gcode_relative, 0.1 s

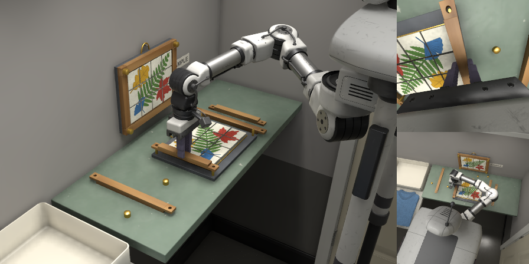R 634 141 61, -1 1 -100, -7 100 1, 23. Base. Camera -57 1033 827, 50 -69 -53, -81 -59 2

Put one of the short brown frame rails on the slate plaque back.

G91 G1 X-0.3 Y0.2 Z-2.8 A0.0 B0.0 C0.0 S12.8
